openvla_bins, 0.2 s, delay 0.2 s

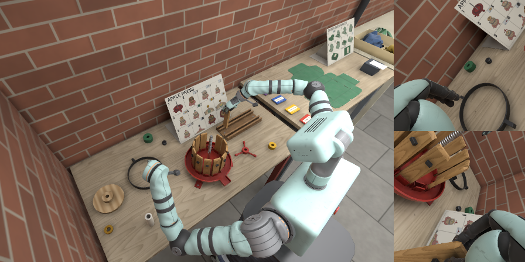R 176 -112 1259, -16 41 90, -90 31 -30, 7, tips 12 29 104, 18 47 106, 4 49 105. L -177 188 947, -3 64 76, 43 70 -57, 81, tips 13 10 103, 18 -89 104, 3 -90 105. Base. Camera 1092, 3 -65 -76

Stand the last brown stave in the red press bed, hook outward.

103 150 101 129 90 84 0 128 128 128 128 128 128 128 128 128 128 128 128 128 128 128 255 128 128 128 128 128 128 128 128 128 128 128 128
